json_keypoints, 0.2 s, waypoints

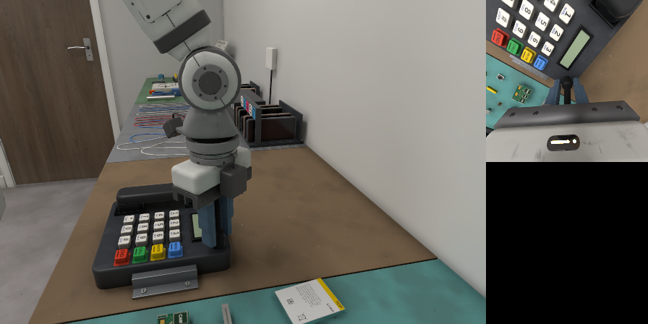R 497 -150 61, 0 0 -100, 90 45 0, 25. Base. Camera 370 -506 339, 39 83 -40, 90 -43 0
{"arm": {"points": [496.3, -149.8, 181.3, 476.7, -160.1, 61.2, 516.9, -140.2, 61.3]}, "base": [0.0, 0.0, 0.000]}

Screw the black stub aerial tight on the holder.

{"arm": {"points": [496.3, -150.2, 181.7, 483.5, -168.2, 61.6, 510.4, -132.3, 61.7]}, "base": [0.1, 0.0, 0.000]}
